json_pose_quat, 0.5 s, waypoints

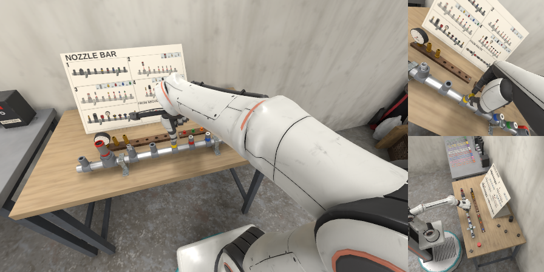R 526 119 126, 0 0 -100, 100 -1 0, 1, tips 21 49 176, 23 78 178, 9 64 89, -14 60 80, -31 59 72. Base. Camera 19 134 597, 69 -20 -70, -28 -96 0
{"arm": {"position": [0.526, 0.119, 0.126], "rotation": [0.002, 0.709, 0.705, 0.000], "gripper": 0.001, "thumb": [0.021, 0.049, 0.176], "index": [0.023, 0.078, 0.178], "middle": [0.009, 0.064, 0.089], "ring": [-0.014, 0.060, 0.080], "little": [-0.031, 0.059, 0.072]}, "base": [0.000, 0.000, 0.000]}

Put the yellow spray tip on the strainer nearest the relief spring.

{"arm": {"rotation": [0.002, 0.712, 0.702, -0.001], "gripper": 0.004, "thumb": [0.022, 0.046, 0.176], "index": [0.023, 0.081, 0.178], "ring": [-0.015, 0.060, 0.080]}}
